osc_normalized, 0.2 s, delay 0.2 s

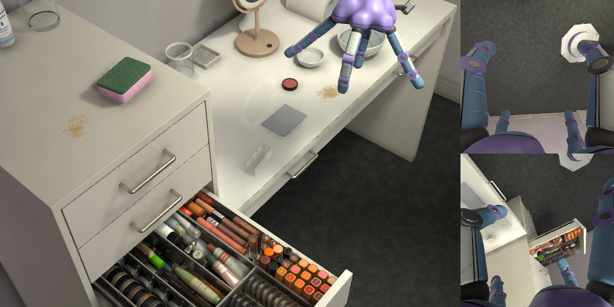R 532 -538 290, 15 30 -94, 33 88 33, 147, tips 0 -87 179, 141 0 162, 0 80 179, -141 0 162. L 444 406 314, 0 0 -100, 0 -100 0, 195, tips 0 110 179, 110 0 179, 0 -110 179, -110 0 179. Camera 742 462 1099, 4 -69 -73, -100 -2 -4

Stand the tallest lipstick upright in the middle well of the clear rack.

[0.084, 0.047, -0.040, 0.142, -0.170, 0.081, -0.21, 0.000, 0.031, 0.000, 0.000, 0.000, 0.000, 0.000, -0.040, 0.000, 0.000, 0.000, 0.000, 0.000, 0.000, 0.000, 0.000, 0.000, 0.000, -1.00, 0.000, 0.000, 0.000, 0.000, 0.000, 0.000, 0.000, 0.000, 0.000, 0.000, 0.000, 0.000]
